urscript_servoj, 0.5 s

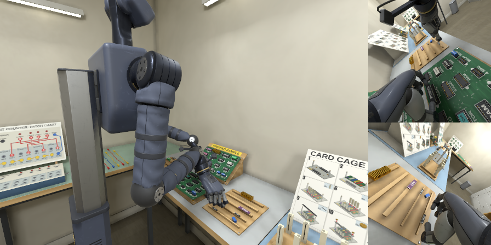R joints -13 4 -21 107 -37 -105 104, 320 -231 36, 0 0 -100, 1 -100 0, 21, tips 17 22 106, 17 71 108, 6 44 74, -10 40 66, -21 39 60. L joints 42 20 -79 75 75 -44 -47, 444 -25 25, 0 0 -100, -1 100 0, 29, tips 17 -17 107, 16 -77 108, 6 -45 63, -10 -43 56, -22 -42 51. Torso joints 861. Base. Camera -169 -650 506, 60 78 -18, 79 -61 0
servoj([-0.2297, 0.0661, -0.3652, 1.8752, -0.6449, -1.8323, 1.8203]) # right
rq_move(200) # right
set_thumb([0.017, 0.022, 0.106]) # right
set_index([0.017, 0.071, 0.108]) # right
set_middle([0.006, 0.044, 0.074]) # right
set_ring([-0.010, 0.040, 0.066]) # right
set_little([-0.021, 0.039, 0.060]) # right
servoj([0.7400, 0.3405, -1.3757, 1.3028, 1.3172, -0.7692, -0.8262]) # left
rq_move(179) # left
set_thumb([0.017, -0.017, 0.107]) # left
set_index([0.016, -0.077, 0.108]) # left
set_middle([0.006, -0.045, 0.063]) # left
set_ring([-0.010, -0.043, 0.056]) # left
set_little([-0.022, -0.042, 0.051]) # left
set_torso([0.861])
set_base([0.000, 0.000, 0.0000])

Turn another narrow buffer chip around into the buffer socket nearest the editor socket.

servoj([-0.2251, 0.0586, -0.3625, 1.8505, -0.6463, -1.8209, 1.8328]) # right
servoj([0.7342, 0.3337, -1.3742, 1.2855, 1.3232, -0.7647, -0.8460]) # left
rq_move(219) # left
set_thumb([0.016, -0.023, 0.105]) # left
set_index([0.017, -0.069, 0.106]) # left
set_base([0.000, 0.000, -0.0003])
